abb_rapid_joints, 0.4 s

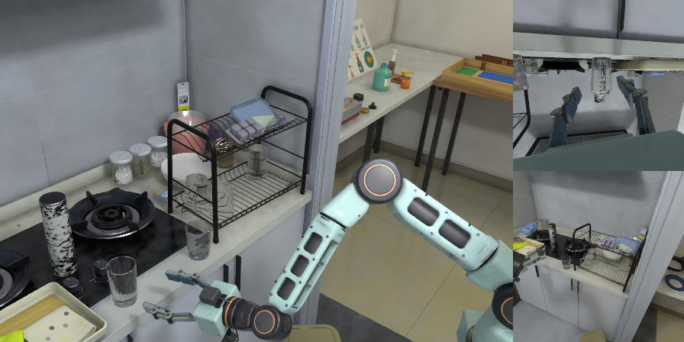R joints 15 58 41 103 28 -71 -59, 768 63 65, 95 -26 -18, 21 94 -28, 80. Torso joints 244. Base. Camera 378 868 860, 20 -86 -48, -97 -25 4
MoveAbsJ [15.0,58.1,41.3,102.6,28.3,-70.8,-59.3], vmax, fine, tool0;
g_MoveTo 80.1;
Set_torso [243.6];
Set_base [0.0,0.0,0.0];

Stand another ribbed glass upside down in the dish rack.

MoveAbsJ [12.9,66.9,42.9,90.3,26.3,-71.1,-49.0], vmax, fine, tool0;
Set_base [-0.2,0.2,0.0];
